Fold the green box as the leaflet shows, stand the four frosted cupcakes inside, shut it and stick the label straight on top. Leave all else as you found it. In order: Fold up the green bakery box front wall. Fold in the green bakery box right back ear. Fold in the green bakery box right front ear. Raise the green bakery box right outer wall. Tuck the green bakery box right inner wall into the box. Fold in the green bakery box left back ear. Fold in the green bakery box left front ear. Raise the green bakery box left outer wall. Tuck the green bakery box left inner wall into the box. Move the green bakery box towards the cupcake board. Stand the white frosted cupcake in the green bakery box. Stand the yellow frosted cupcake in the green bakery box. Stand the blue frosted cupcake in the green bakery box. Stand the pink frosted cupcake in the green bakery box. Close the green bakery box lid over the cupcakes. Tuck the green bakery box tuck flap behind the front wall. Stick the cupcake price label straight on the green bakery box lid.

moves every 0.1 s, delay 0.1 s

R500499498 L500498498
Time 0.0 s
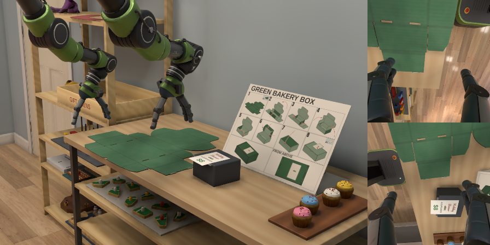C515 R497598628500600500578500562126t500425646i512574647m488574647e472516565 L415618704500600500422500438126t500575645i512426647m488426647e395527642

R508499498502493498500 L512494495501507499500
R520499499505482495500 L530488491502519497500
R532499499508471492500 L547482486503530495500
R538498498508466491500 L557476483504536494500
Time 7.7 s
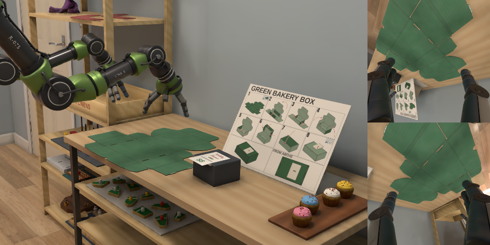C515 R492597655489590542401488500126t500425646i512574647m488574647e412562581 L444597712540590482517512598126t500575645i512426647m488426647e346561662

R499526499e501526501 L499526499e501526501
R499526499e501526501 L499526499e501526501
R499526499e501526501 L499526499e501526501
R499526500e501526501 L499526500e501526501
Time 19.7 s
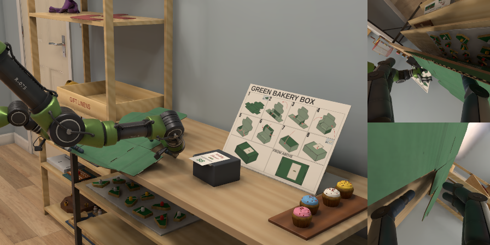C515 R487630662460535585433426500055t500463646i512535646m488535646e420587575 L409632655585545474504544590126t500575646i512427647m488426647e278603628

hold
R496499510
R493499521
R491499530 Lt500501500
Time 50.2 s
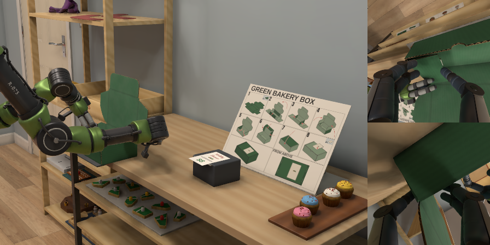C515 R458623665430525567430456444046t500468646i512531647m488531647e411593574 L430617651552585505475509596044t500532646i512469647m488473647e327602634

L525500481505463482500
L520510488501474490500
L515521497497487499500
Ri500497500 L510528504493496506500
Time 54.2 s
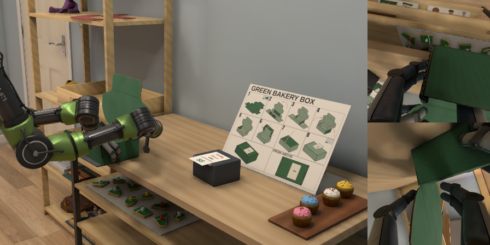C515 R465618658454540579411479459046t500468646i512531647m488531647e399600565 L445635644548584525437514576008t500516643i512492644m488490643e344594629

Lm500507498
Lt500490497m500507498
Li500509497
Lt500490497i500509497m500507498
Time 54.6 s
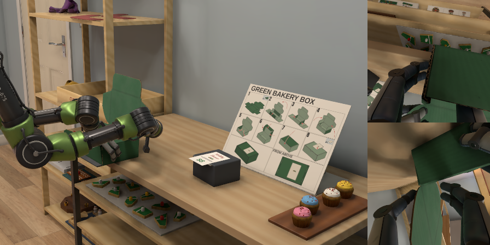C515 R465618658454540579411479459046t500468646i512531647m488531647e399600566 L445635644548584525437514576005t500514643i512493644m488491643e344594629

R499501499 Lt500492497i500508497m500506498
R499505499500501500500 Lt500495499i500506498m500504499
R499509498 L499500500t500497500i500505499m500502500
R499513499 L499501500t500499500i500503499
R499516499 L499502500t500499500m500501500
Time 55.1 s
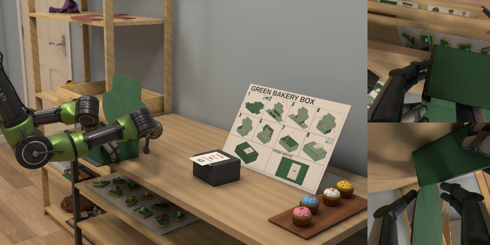C515 R465620658454540580411479460046t500468646i512531647m488531647e398600565 L445635644548584525437514576006t500515644i512493645m488491644e344594629

R499520499 Lt500498500
R498523499 L499503501i500503500
R497523499
R497519499i500495501 Lt500497499i500504499m500503499
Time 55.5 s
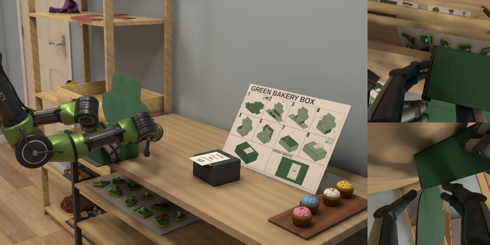C515 R465621658454538581411478460048t500468646i512535646m488531647e399600566 L445636644548584525437514576007t500516645i512493645m488491645e345594629

R496509498i500493501 Lt500496499i500505498m500504499
R497499496i500492501
R502492493i500491501 L500500501t500497499
R509487487i500492500
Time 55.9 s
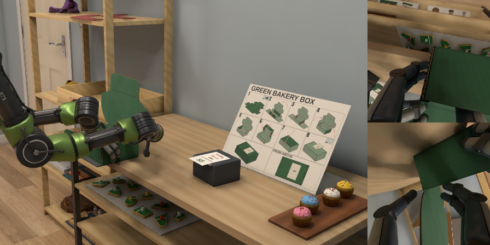C515 R465621658454538580411476460048t500468646i512534647m488531647e400600566 L445636644548584525437514576006t500515645i512493646m488490645e345594629

R520484476i500493500
R526484469499500497500i500495499 L498499501500499500500
R519486470495499498500i500502500 L493499503500497499500
R509490475490498499500 L490499505500496499500
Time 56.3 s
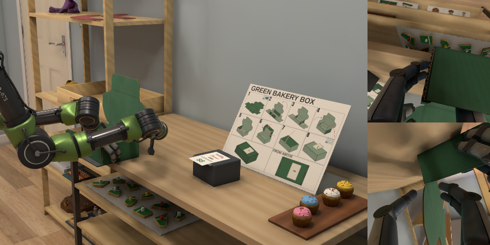C515 R471617652455540580411478460044t500468646i512527647m488531647e402599564 L446636644548584525437514576006t500515645i512493646m488491645e345594629

R501492479486498499500i500504500 L491499505t500498500i500504499m500503499
R498493483485498499500 L494499503500498500500t500499500i500503500m500501500
R498494488
Lt500497499i500503499
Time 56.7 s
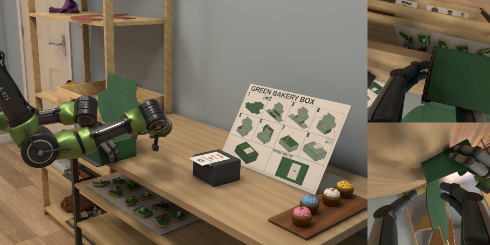C515 R473615644454550573411474462046t500468646i512530647m488531647e404598564 L443636645547584526434514574007t500516645i512493646m488491645e343595629

Lm500502499
hold
hold
R497498498498499500500t500499500i500502500m500502500 L498499500
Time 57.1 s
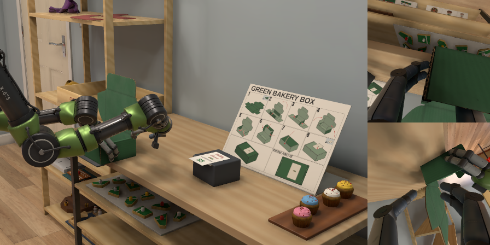C515 R473614642453554570412473462046t500468646i512531647m488531647e405598564 L443636646547584527434514574007t500516645i512493647m488490645e343595629

R495497496497498499500t500490500i500510500m500510500 L498498500t500499500i500501500m500501500
R493496495496498499500t500483500i500517500m500517500 L499497500t500501500i500499500m500499500
R492496494496498499500 L499494501t500502500i500498500m500498500
R492496494496498499500 L498482502502501498500t500503500i500497500m500497500
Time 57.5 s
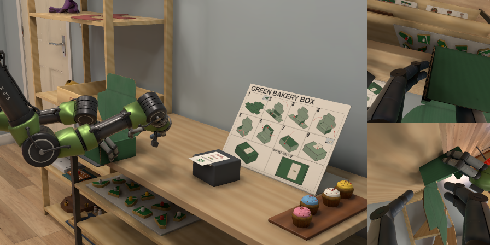C515 R472614641453556568412472462068t500457646i512541647m488541647e405598564 L443636646547584527434514574008t500517645i512493647m488490645e343595629

R493496493496498499500 L496469503504502496500t500504500i500496500m500496500
R493495494496498499500 L495455502508501491500t500509500i500485500m500490501
R491495495495497498500 L493450505511500486500t500517500i500479500m500481501
R482494501491495497500 L484458523508504488500t500523500i500474500m500475501
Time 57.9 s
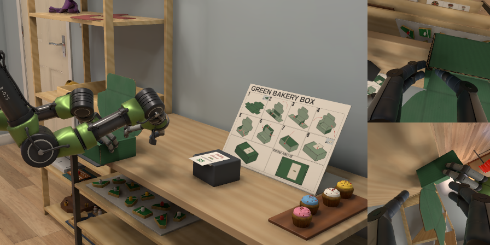C515 R470613639452560564413471461080t500451646i512548647m488548647e404598564 L443625646552580530436514575022t500523645i512485647m488483646e341596629

R472492508488492495500 L474473544502510492500t500527500i500470500m500471501
R464492515485491494500 L465485562496514497500t500528500i500470500m500470500
R461492518483490493500 L460492568493516499500t500519500i500477500m500478500
R461494520483489493500 L457495569492517501500t500509499i500487499
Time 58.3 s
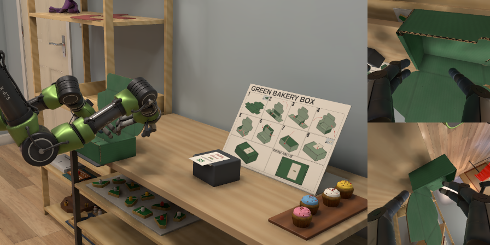C515 R461611641450570551414470458080t500451646i512548647m488548647e403598567 L435616660562575525445518582086t500554646i512451648m488451647e331601633

R462497520483489492500 L457496568492518501500
R463501520483489492500 L461496569492519501500
R464506519483489492500 L466495572493522501500
R465510519483489491500 L477494575495527500500
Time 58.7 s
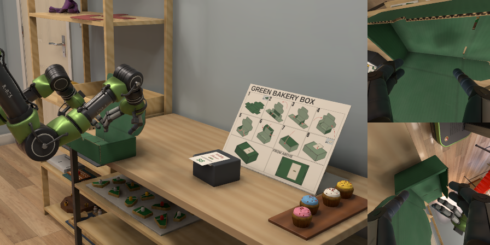C515 R449611647452582530417469454080t500451646i512548647m488548647e401598573 L423615683564577504463526589099t500559645i512442647m488443647e319604640

R466513519484489491500 L486495575495532500500
R467515518484489491500 L496500563494535500500
R467517517484489490500 L501507546490537502500
R467518515484490490500 L503518523486536503500
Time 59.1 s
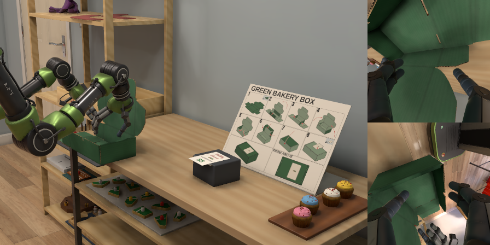C515 R438615653458590508420468450080t500451646i512548647m488548647e397597580 L419615705559577475497533594099t500559645i512442647m488443647e323602651

R469521514485490490500 L503524506483532505500
R477529509489493493500 L501520497486522504500
R487536504
R495537500 L500503497
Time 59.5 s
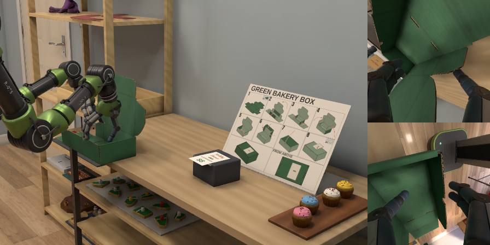C515 R430624658467594490422467447080t500451646i512548647m488548647e392596585 L420622708542572445525549584099t500559645i512442647m488443647e331596665

R499533498
R500526499
R500521499
R499516499
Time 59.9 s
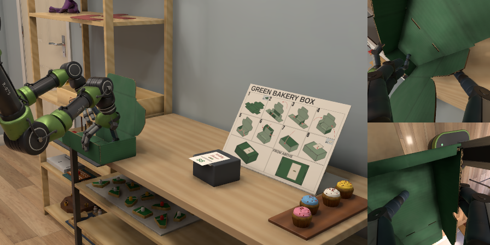C515 R429634658468594489422467447078t500452646i512548647m488548647e390598583 L420622707541572444526550583099t500559645i512442647m488443647e332595666

R498517498
R497517497t500495500
R497516497t500493501
Rt500491501
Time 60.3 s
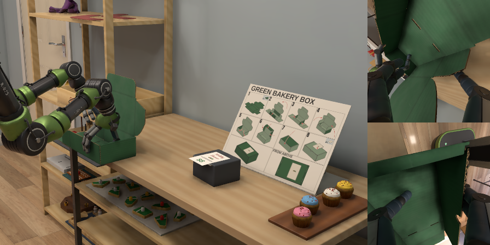C515 R430635658471595491421471446074t500457644i512548647m488549646e390598582 L419622707541572444526550583099t500559645i512442647m488443647e332595666

Rt500489502
Rt500488502
Rt500486502m500498501
Rt500485501
Rt500484501
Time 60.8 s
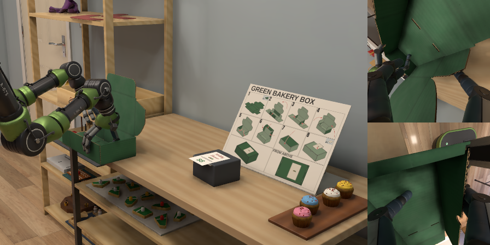C515 R430635658472596492421472446074t500458645i512548647m488549646e389598582 L419622707541572444526550583099t500559645i512442647m488443647e332595666

Rt500483500m500498500 L502501500
Rt500482500m500498500
Rt500481500m500498500
Rt500480500
Rt500479499
Rt500478499
Rt500477499m500500499
